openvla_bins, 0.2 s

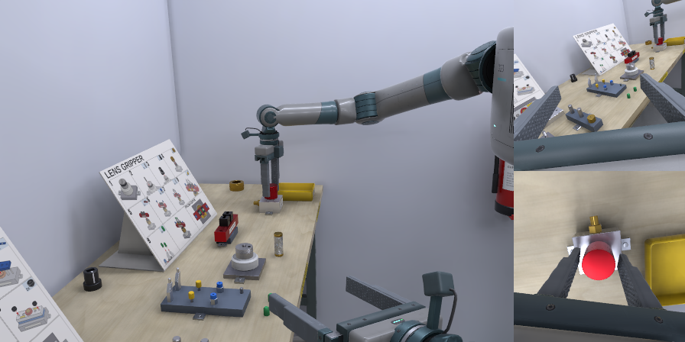R 48 67 1616, 4 97 26, 47 -25 85, 60. L 87 179 677, -51 -13 85, 86 -6 50, 128. Base. Camera 551, -5 -97 -26

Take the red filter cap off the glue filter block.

128 128 128 129 139 131 120 128 128 128 128 128 128 255 128 128 128
